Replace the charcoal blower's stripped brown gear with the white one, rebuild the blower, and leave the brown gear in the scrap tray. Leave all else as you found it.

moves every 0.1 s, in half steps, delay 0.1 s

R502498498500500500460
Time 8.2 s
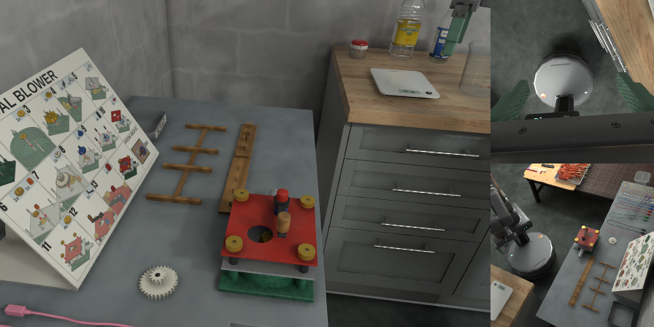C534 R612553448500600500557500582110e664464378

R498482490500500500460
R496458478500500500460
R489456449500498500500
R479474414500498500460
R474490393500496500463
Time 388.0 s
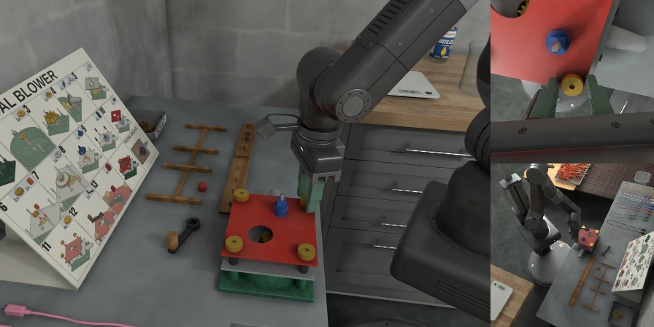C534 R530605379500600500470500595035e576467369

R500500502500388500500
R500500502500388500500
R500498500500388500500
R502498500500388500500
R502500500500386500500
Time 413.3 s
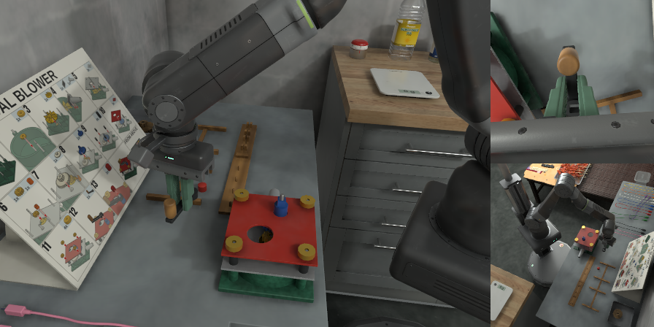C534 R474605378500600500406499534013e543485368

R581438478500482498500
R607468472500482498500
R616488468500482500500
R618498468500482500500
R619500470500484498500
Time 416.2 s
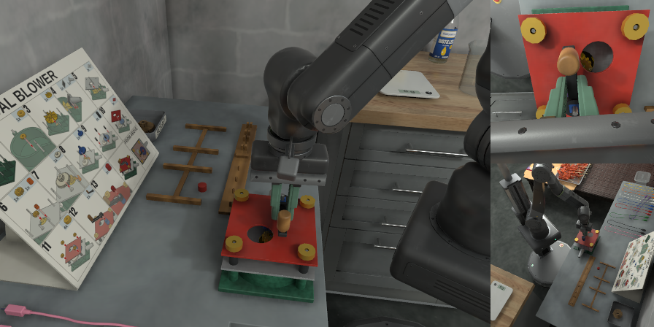C534 R517602365500600500400500507013e572469364

hold
R502500502500500500521
hold
hold
hold
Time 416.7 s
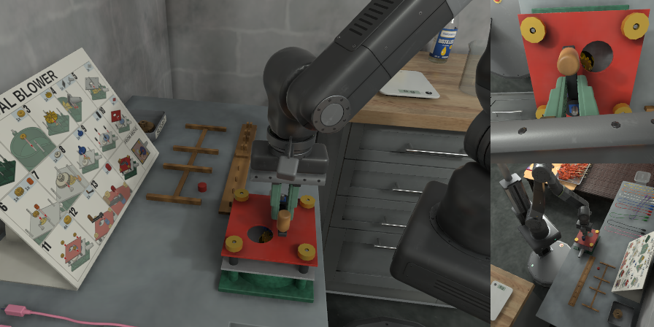C534 R517602365500600500400500507013e572469364

hold
hold
R500496500
R500478500
R499458504
R486448525500498500500
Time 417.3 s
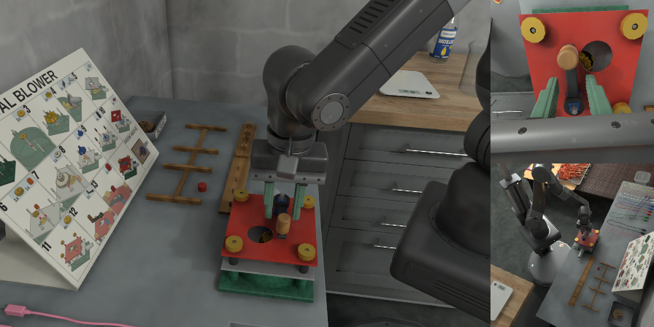C534 R517600365500600500400500507034e573468364

R467452546
R447470570500498500500
R435490584500496500500
R430500591500496500500
R430502591500496500500
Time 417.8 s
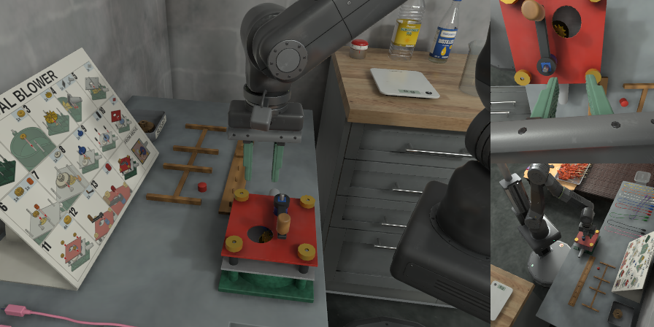C534 R506591379500600500400500505034e572468370

R432500591500496502500
R432500591500496502500
R432504591502494502500
R433512586
R447542570500496500500
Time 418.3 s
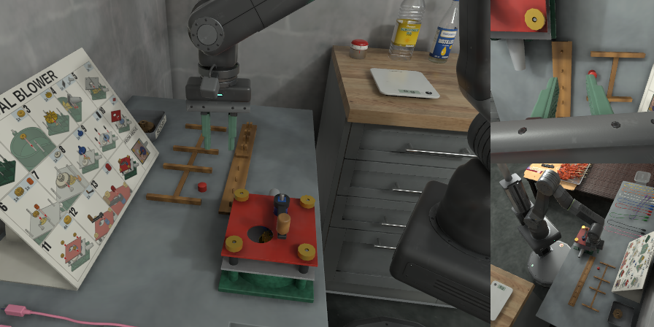C534 R487591404500600500400500501034e556476380

R462574551500496500500
R480596528500496502500
R495600509
R504584499502498502500
R504560497
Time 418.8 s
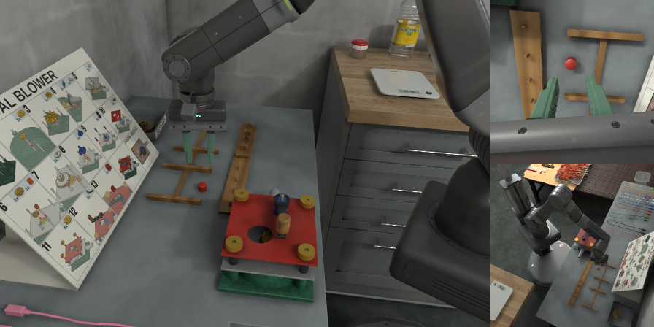C534 R478611416500600499400500498034e539489388

R502530498
hold
hold
hold
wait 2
R504518501
